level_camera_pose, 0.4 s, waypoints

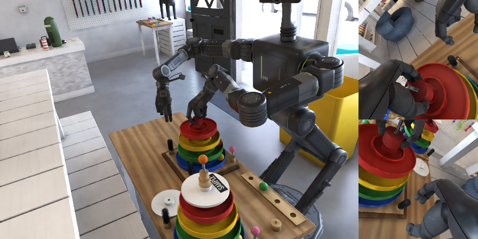R -118 642 1218, 0 100 0, 3 0 -100, 49, tips 15 15 124, 23 79 125, 6 79 125, -10 41 66, -21 39 60. L 23 610 1106, 0 100 -1, 92 0 39, 36, tips 15 -21 124, 24 -72 125, 6 -71 125, -10 -42 56, -22 -42 51. Base. Camera 845, -5 48 88, 99 10 0
R470660555500600500503500400049t500500500i500500500m500500500r500500500l500500500 L506652527500600499592500539036t500500500i500500500m500500500r500500500l500500500 B500500500

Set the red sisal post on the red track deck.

R470660555500600500502500400049t500501500 L506655527500600499592500539021t502473492i498516496m500514496 B501500500
